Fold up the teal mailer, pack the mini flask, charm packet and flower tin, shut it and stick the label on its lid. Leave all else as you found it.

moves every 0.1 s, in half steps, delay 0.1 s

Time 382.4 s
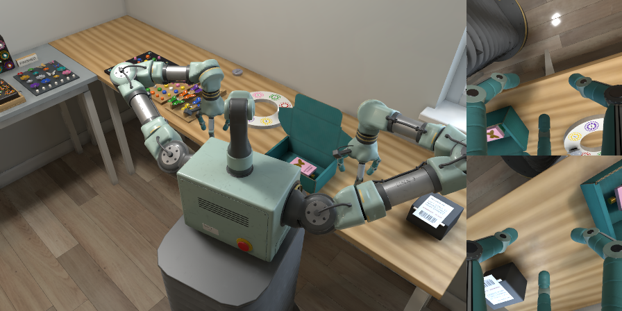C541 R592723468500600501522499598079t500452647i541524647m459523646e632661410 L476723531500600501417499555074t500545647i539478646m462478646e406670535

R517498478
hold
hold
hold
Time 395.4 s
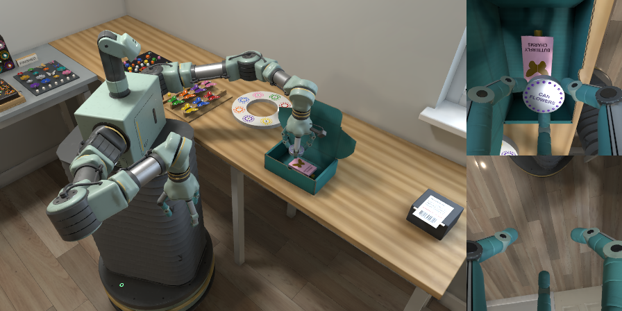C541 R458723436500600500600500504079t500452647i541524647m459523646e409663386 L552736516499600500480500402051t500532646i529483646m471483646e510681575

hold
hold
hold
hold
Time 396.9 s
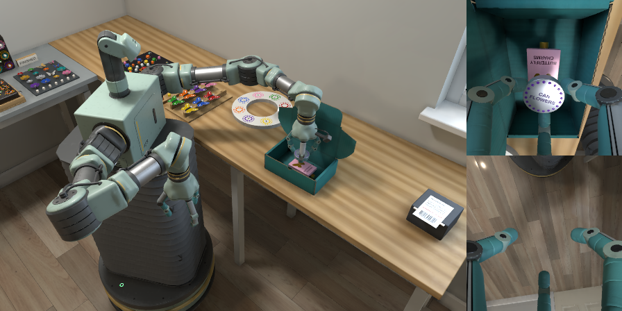C541 R458723436500600500600500504079t500452647i541524647m459523646e409663386 L555742516500600500480500402051t500532646i529483646m471483646e510686570

L498542503
L499532502
L498518503
hold
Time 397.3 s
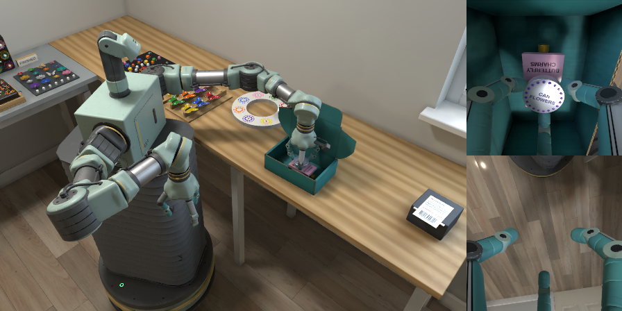C541 R458723436500600500600500504079t500452647i541524647m459523646e409663386 L555750516500600501479500402051t500532646i529483646m471483646e511691571

hold
Lm513506496
hold
Lt500493498i490506497m510504497
Lt500498499i496502499m503502499
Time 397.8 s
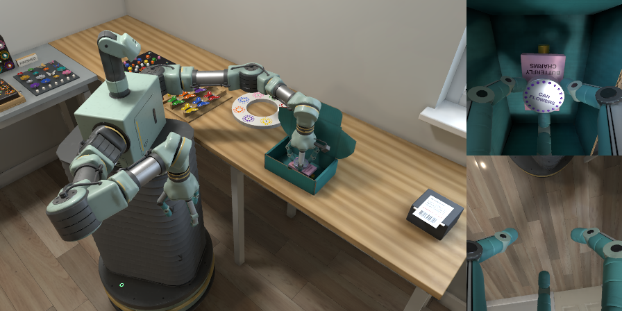C541 R458723436500600500600500504079t500452647i541524647m459523646e409663386 L555750516500600500479500402051t500532646i529483646m471483646e511691571

Lt500501500i501500500m499500500
Lt500502500i502499500m498499500
Lt500503500i502498500m497499500
Lt500504500i503498500m496498500
Lt500509500i507496500m493496500
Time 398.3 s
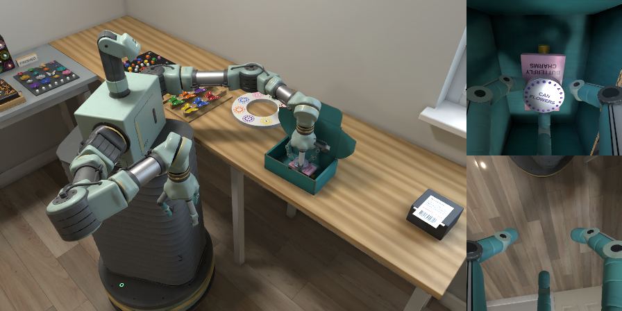C541 R458723436500600500600500504079t500452647i541524647m459523646e409663386 L555750516500600500479500402057t500536646i532482646m468482646e511691571

Lt500508500
hold
hold
hold
Li501499500
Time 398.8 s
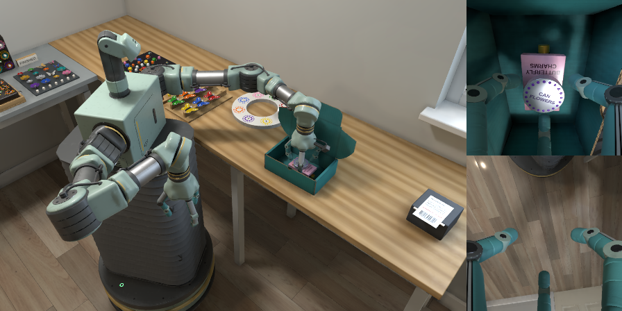C541 R458723436500600500600500504079t500452647i541524647m459523646e409663386 L555750516500600500479500402072t500544646i538478646m462478646e511691571

L496490502
L490450503
L482408506
L460394525
L436412549
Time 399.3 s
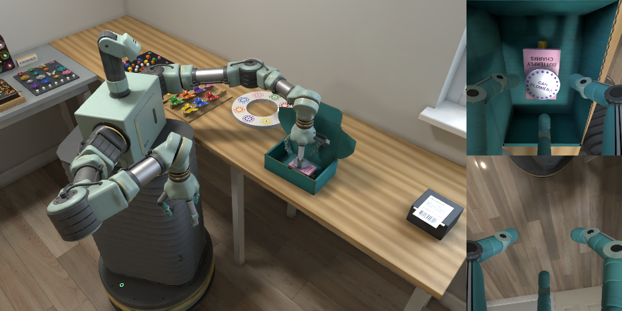C541 R458723436500600500600500504079t500452647i541524647m459523646e409663386 L553739517500600500479500402073t500544646i539477646m462478646e510684573

L411442578
L398460595e483490629
L387472605
L385474605
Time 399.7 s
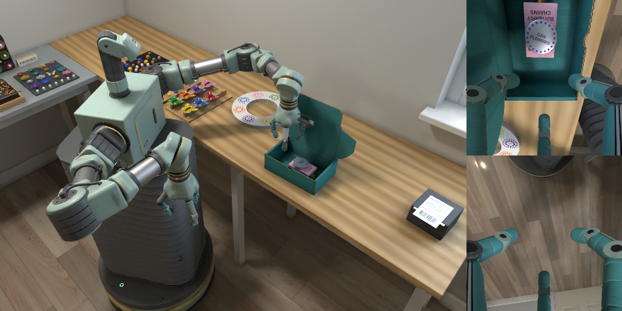C541 R458723436500600500600500504079t500452647i541524647m459523646e409663386 L539731529501600500479500402073t500544646i539477646m462478646e509680589

L385474605
L385474605
L385476605
L385476605
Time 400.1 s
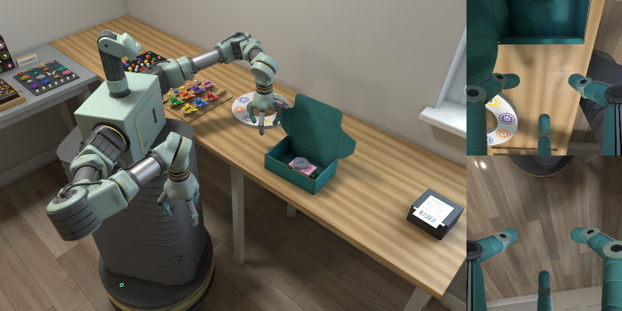C541 R458723436500600500600500504079t500452647i541524647m459523646e409663386 L517726549501600500479500402073t500544646i539477646m462478646e500679616

L386478604
L388480600
L402486586
L424492568
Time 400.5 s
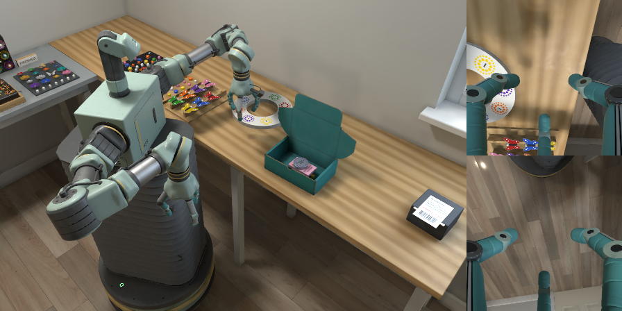C541 R458723436500600500600500504079t500452647i541524647m459523646e409663386 L500723564501600500479500402073t500544646i539477646m462478646e491679630

L455496538
L479498517
hold
hold
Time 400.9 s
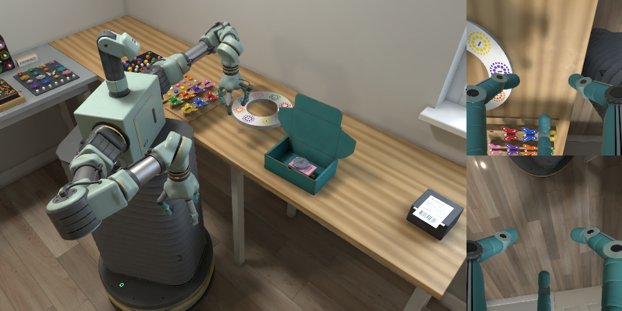C541 R458723436500600500600500504079t500452647i541524647m459523646e409663386 L493723571500600500479500402073t500544646i539477646m462478646e483680639

hold
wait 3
L498498499
hold
hold
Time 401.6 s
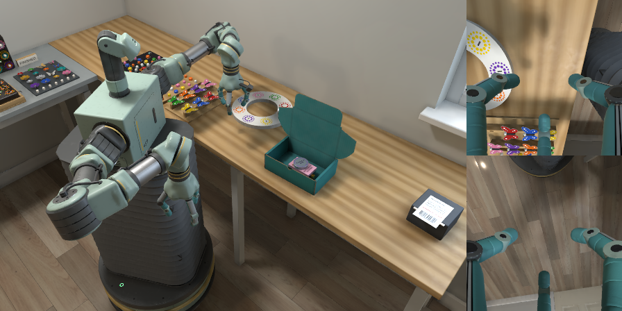C541 R458723436500600500600500504079t500452647i541524647m459523646e409663386 L493723571500600500479500402073t500544646i539477646m462478646e484680638

hold
hold
B502496505
B506489514
B511480526
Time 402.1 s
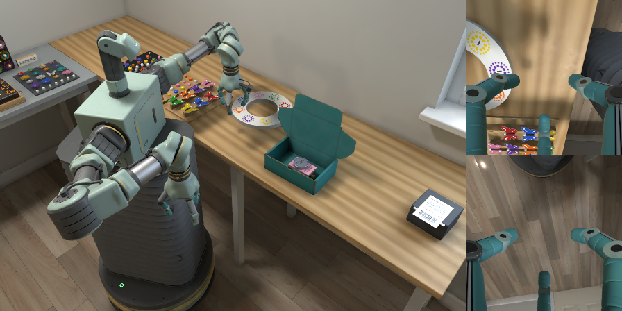C541 R459723436500600499600500505079t500452647i541524647m459523646e409663385 L492723571500600500480500402073t500544646i539477646m462478646e483680638

B515472537
B519464547
B524457555
B528452563
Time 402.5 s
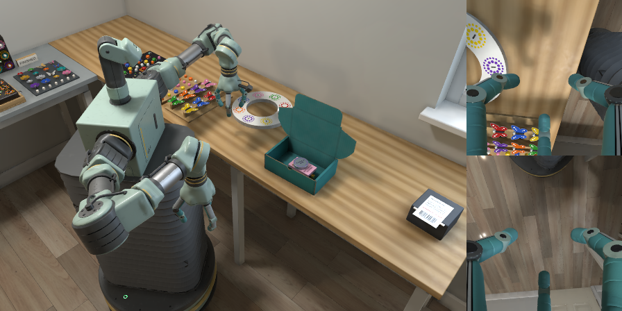C541 R472723430500600500599500516079t500452647i541524647m459523646e425664376 L490723568500600500491500400073t500544646i539477646m462478646e475680634

B531447571
B534443577
B536439581
B538437584
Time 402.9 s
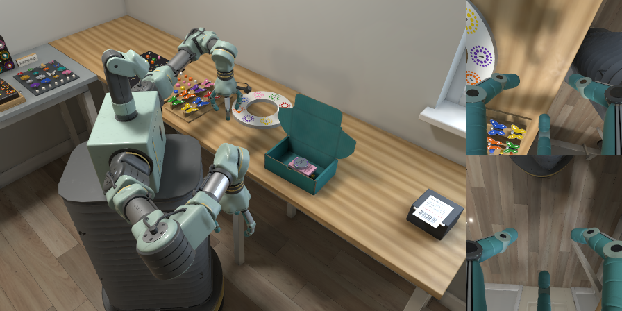C541 R497723423500600500593500535079t500452647i541524647m459523646e461663361 L487723562500600500511500401073t500544646i539477646m462478646e460680625

B538436586
B539436586
B538437585
B537439583
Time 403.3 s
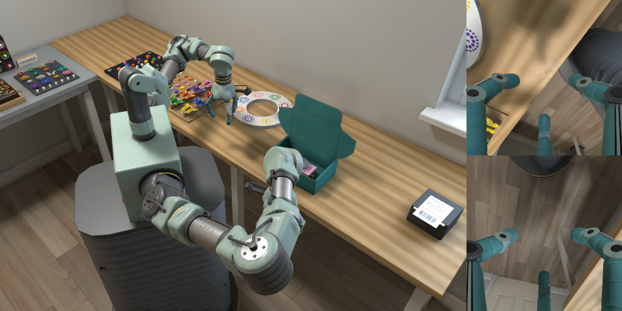C541 R532723421500600500581500559079t500452647i541524647m459523646e519663353 L486723553500600500537500407073t500544646i539477646m462478646e440680604

B535442578
B532446572
B529451566
B525457558
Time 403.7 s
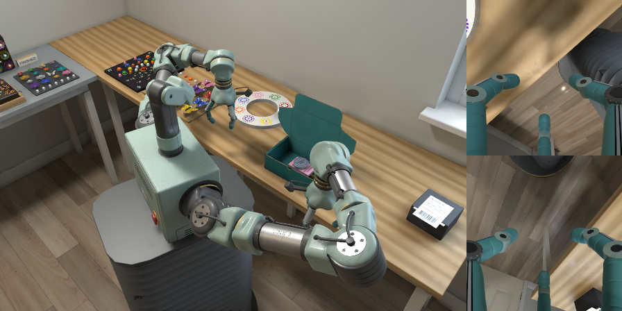C541 R559723427500600500567500575079t500452647i541524647m459523646e560663358 L486723546500600500556501417073t500544646i539477646m462478646e431680587

B521463549
B516470539
B512478529
B507486518
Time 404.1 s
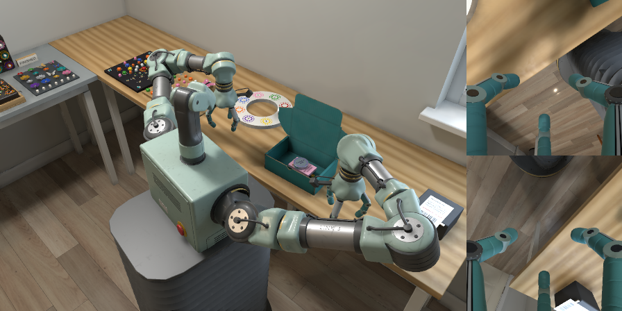C541 R573723433500600500557500582079t500452647i541524647m459523646e583663364 L487723543499600500565501424073t500544646i539477646m462478646e427680576

hold
hold
hold
hold
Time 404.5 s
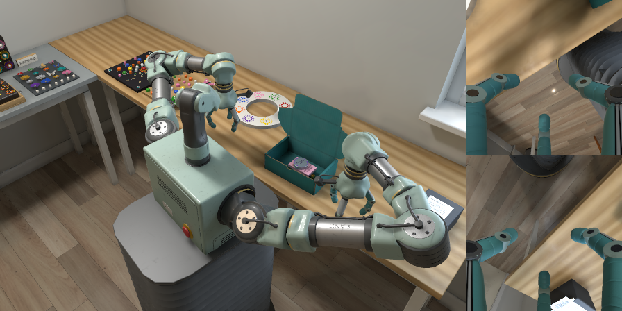C541 R573723434500600500556500583079t500452647i541524647m459523646e585663365 L486723542500600500566500425073t500544646i539477646m462478646e426680575

hold
hold
hold
hold
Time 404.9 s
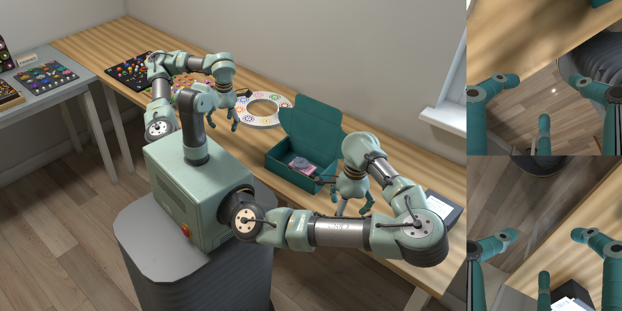C541 R574723434500600500556500583079t500452647i541524647m459523646e585663365 L486723543500600500566500425073t500544646i539477646m462478646e427680575

hold
R504490524502466501500t500505500i496497500m504498500 L541480506497474498500t500495500i496503500m504502500
R511482547502430501500t500512500i490494500m510494500 L583460514495448496500
R519478566503402502500t500508500i493496500m507496500 L618446521494428495500i496503500
R521478570503396502500t500507499i491495498m509495499 L625444522494424495500t500496500i496502500m504502500
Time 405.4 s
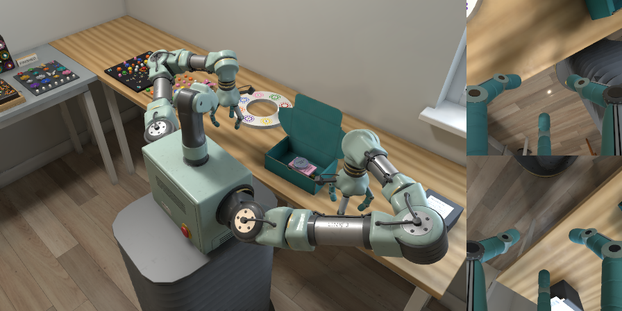C541 R575721439500600500535500594065t500460647i535520647m465520647e587663371 L495719544501600498579498438065t500540646i536480646m465480646e436678576

R520476569506396502500t500503500i497498500m502499500 L624442521492422494500t500496500i496502500
R517474569507396501500t500507499i492495498m508496498 L620442518492422494500t500496500i496502500m504502500
R515474568507394501500t500515496i482490494m518490494 L619444520491422495500t500495499i493504499m507504499
R516476571506394499500t500499500i501501500m500500501 L621452524490424497500t500499500i499501500m502501500
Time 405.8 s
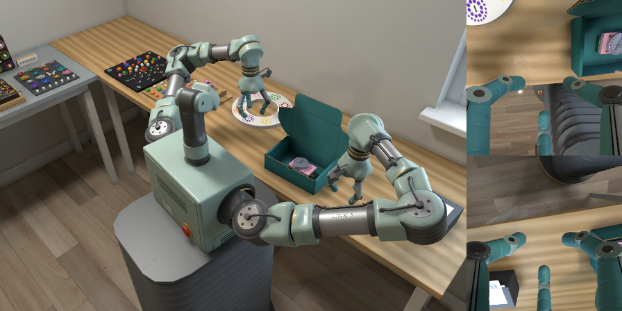C541 R579717451497600502473497596048t500467646i527516645m472516645e591665382 L517710548505600495598494481056t500536646i531482646m469482646e453673574

R517476572507396501500 L623468531490426497500t500494499i493504498m507504498
R519476570508396499500t500492502m491505503 L618486537490430497500t500501501i502499501m498499501
R517476569508396499500i504502501 L601500536492452497500
R517474569510396497500 L576506529
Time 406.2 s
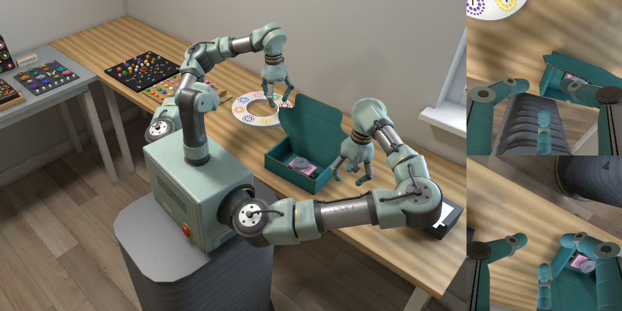C541 R582714462495600503427494568052t500465646i529517646m471517647e594667392 L536705552509599491598493520047t500532646i527485646m473484645e466671570

R514474570510396497500 L545506517
R517474569511396496500 L518502506501500498500
R517476569511396496500e505536585
R517476569511396496500e499526583
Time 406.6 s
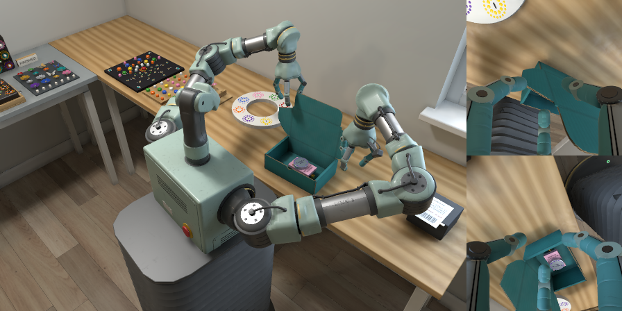C541 R585710475493600505401493512054t500465646i530517646m470517647e595671404 L546706556510599490595493530054t500535647i530483647m470483647e474671567

R517476569511396496500e493514581 L498496499500500500500
R517476569512396494500e488500574 L498498499
R517478569512396494500e484496576
R519482570512396494500e481500576
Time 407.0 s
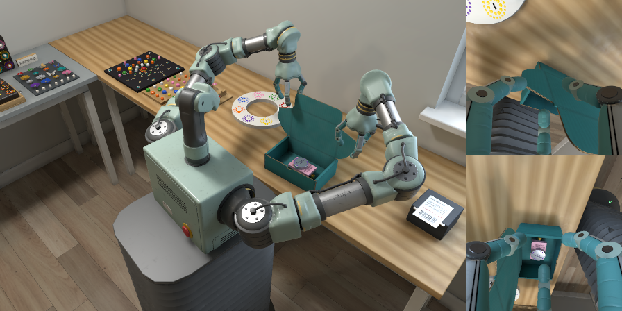C541 R588706487491599507413496451054t500465646i530517646m470517647e595673417 L546706556510599491595493530054t500535647i530483647m470482647e474671567

R519488570513396493500e480506578
R519496570513400493500e477512581
R519502570512422494500e474516581
R517508569508448496500
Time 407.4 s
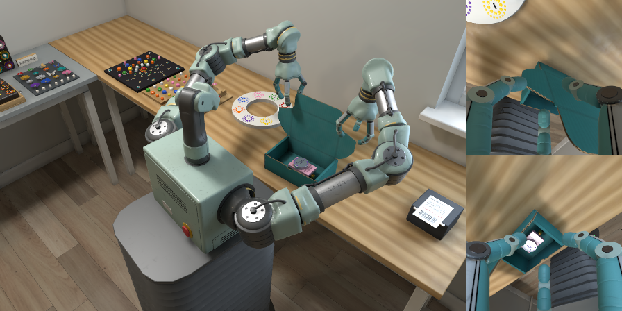C541 R592704500490599508457503410054t500465646i530517646m470517647e591673430 L546706556510599491595493530054t500535647i530483647m470482647e474671567

R514506560504474498500
R511506544
R506502522 L497496498
R501500508
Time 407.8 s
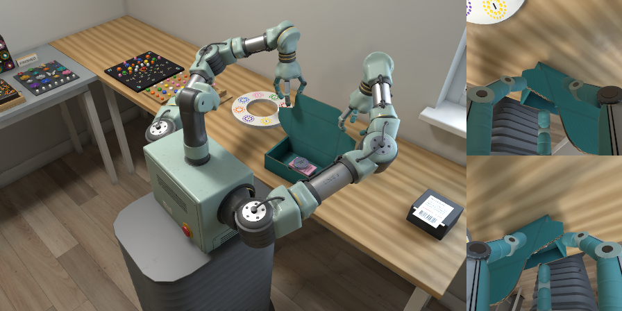C541 R595706511489599509480506402054t500465646i530517646m470517647e586675443 L546706557510599491595493530054t500535647i530483647m470482647e474671567

hold
hold
hold
R481516508 L513516480
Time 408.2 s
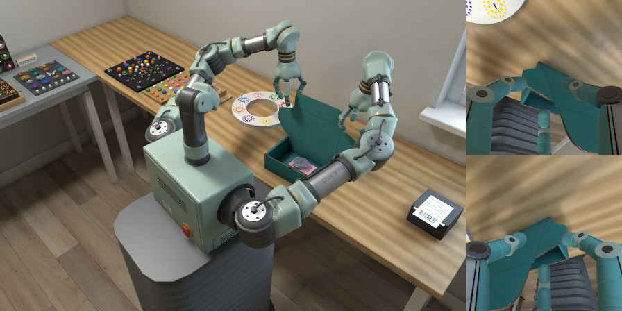C541 R595706512489599509480507402054t500465646i530517646m470517647e585675444 L546706556510599491595493530054t500535647i530483647m470482647e474671567

R464532520499500502500 L526532464499498502500
R456542527 L535542456
R465536526499504502500 L530536465498494503500
R479522514496528502500 L518522481496472505500
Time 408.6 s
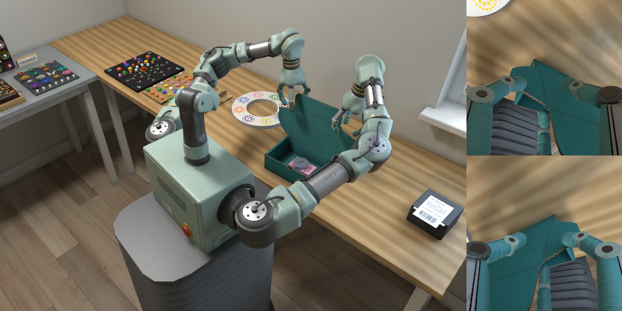C541 R589712517488599508480506402054t500465646i530517646m470517647e585680447 L551712551509599490595494532054t500535647i530483647m470482647e479675566

R492508501492556504500 L503510492495444506500e517526498
R499498489493574502500 L491500495496426505500
R498496483497578500500 L485498493499422502500
R491496483501572498500 L484498488503428500500
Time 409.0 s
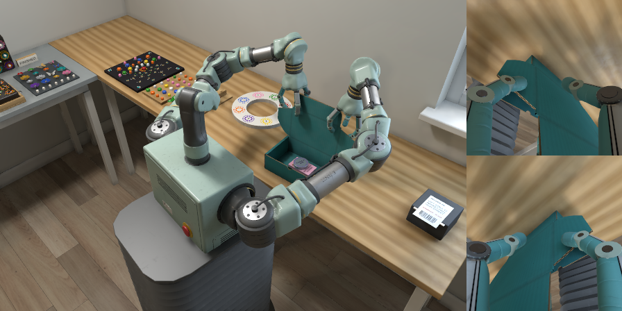C541 R588714517490599508451502413054t500465646i531516646m470518647e585678446 L551713550510599491581498559054t500535647i531484647m470482647e480678566

R485496483504568498500 L488498483503432500500i499498500
R479496488504562498500i499504501 L492498478504438498500m500503500
R475496493505556497500m498496500 L495496473504444495500m499504500
R470498497505542497500m498495500 L498498470507456495500i497495500m498505500
